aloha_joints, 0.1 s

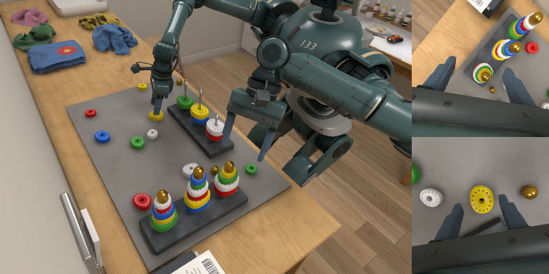R joints 108 27 -120 89 -84 64 67, 543 -140 65, 20 -3 -98, -13 -99 0, 58. L joints 121 59 -98 113 -92 102 90, 452 308 256, 31 26 -91, 64 -77 1, 77. Torso joints 317. Base. Camera 716 672 700, -31 -65 -69, -93 37 6
[2.118, 1.025, -1.715, 1.968, -1.608, 1.774, 1.576, 0.70, 1.880, 0.473, -2.095, 1.558, -1.472, 1.124, 1.167, 0.53, 0.317, 0.000, 0.000, 0.000]

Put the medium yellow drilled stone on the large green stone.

[2.118, 1.025, -1.714, 1.968, -1.608, 1.774, 1.576, 0.70, 1.852, 0.469, -2.107, 1.556, -1.497, 1.099, 1.180, 0.53, 0.317, 0.000, 0.000, 0.000]
